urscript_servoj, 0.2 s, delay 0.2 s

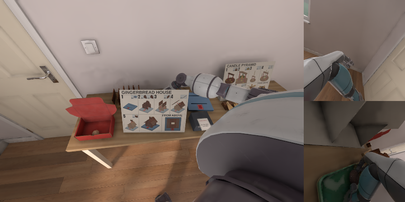R joints 26 64 -28 85 108 -48 -109, 624 -502 788, 46 -4 -89, 9 100 0, 26, tips 24 26 133, 25 91 135, 9 54 81. L joints 6 16 22 141 -4 -79 90, 536 462 1076, 81 -12 -57, -14 -99 0, 119, tips 21 14 152, 30 -130 154, 6 -130 154. Torso joints 533. Base. Camera 136 -45 1507, 53 -38 -76, -58 -81 0
servoj([0.4570, 1.1127, -0.4878, 1.4807, 1.8821, -0.8400, -1.8973]) # right
rq_move(200) # right
set_thumb([0.024, 0.026, 0.133]) # right
set_index([0.025, 0.091, 0.135]) # right
set_middle([0.009, 0.054, 0.081]) # right
servoj([0.1107, 0.2731, 0.3796, 2.4681, -0.0705, -1.3865, 1.5720]) # left
rq_move(0) # left
set_thumb([0.021, 0.014, 0.152]) # left
set_index([0.030, -0.130, 0.154]) # left
set_middle([0.006, -0.130, 0.154]) # left
set_torso([0.533])
set_base([0.000, 0.000, 0.0000])

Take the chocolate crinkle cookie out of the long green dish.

servoj([0.4741, 1.1725, -0.4649, 1.5790, 1.8697, -0.8500, -1.7892]) # right
rq_move(232) # right
set_thumb([0.025, 0.029, 0.132]) # right
set_index([0.026, 0.086, 0.133]) # right
set_middle([0.009, 0.055, 0.079]) # right
set_thumb([0.021, 0.013, 0.152]) # left
